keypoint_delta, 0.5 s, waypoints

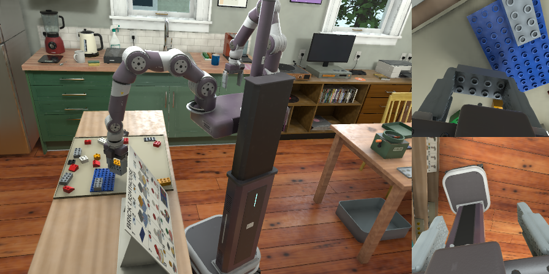R 197 563 1616, 0 100 0, 84 0 54, 94. L -327 796 1059, 0 100 0, -90 0 43, 62. Base. Camera 866, 4 50 87, 100 -8 0

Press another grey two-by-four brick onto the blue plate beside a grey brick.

R500500500 L473494473535499528460499473
